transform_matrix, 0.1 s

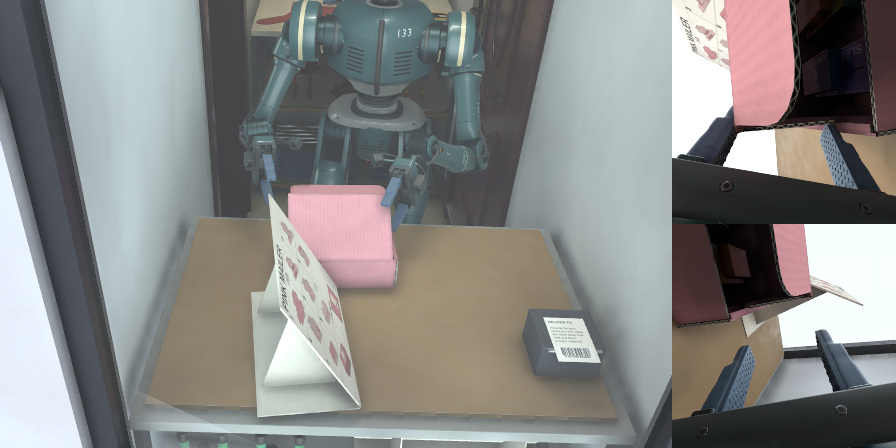R 623 -209 951, 93 32 -18, 16 10 98, 60. L 660 66 935, 89 -29 -35, -28 25 -93, 74. Base. Camera 1918 48 1769, -82 -7 -57, -11 99 4
right matrix: -0.337 0.159 0.928 0.623 0.941 0.099 0.324 -0.209 -0.040 0.982 -0.182 0.951; gripper: 0.060
left matrix: -0.355 -0.283 0.891 0.660 -0.924 0.248 -0.290 0.066 -0.139 -0.927 -0.350 0.935; gripper: 0.074
base: 0.000 0.000 0.000

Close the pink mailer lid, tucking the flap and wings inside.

right matrix: -0.217 0.093 0.972 0.602 0.976 0.038 0.215 -0.205 -0.017 0.995 -0.099 0.953
left matrix: -0.357 -0.300 0.884 0.661 -0.924 0.252 -0.288 0.066 -0.136 -0.920 -0.368 0.927; gripper: 0.075
